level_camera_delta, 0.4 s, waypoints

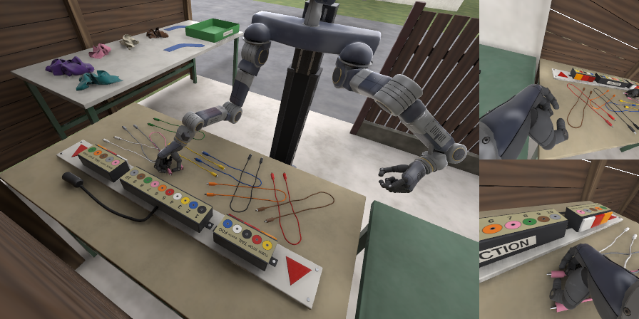R -253 705 626, 7 89 -45, -99 0 -16, 11, tips 17 28 107, 17 65 108, 7 43 75, -10 40 66, -21 39 60. L 517 562 510, -76 57 31, 37 0 93, 10, tips 17 -29 106, 18 -65 108, 6 -43 75, -10 -40 66, -21 -39 60. Base. Camera 1482, 4 70 72, 100 -6 0

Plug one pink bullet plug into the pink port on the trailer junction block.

R500503500500500500501t500500500i499501501m499500500r500501500l500500500 L500500500500500500501t500500500i499500500m500500500r500500500l500500500
